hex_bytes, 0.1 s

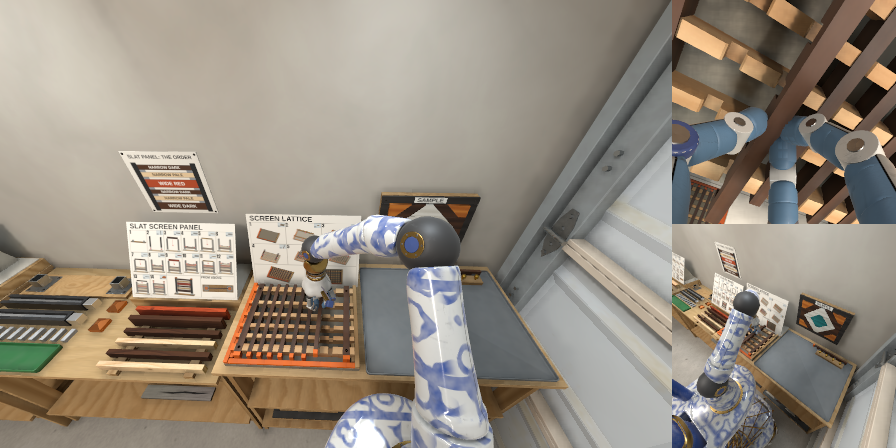R -62 673 448, -2 100 -2, -100 -2 3, 5, tips 0 -20 146, 5 2 146, -5 2 146. Base. Camera 748, 0 60 80, 100 0 0

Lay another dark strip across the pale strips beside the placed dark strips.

8007F98178087F87F1E0E800800800800800800800800800800800800
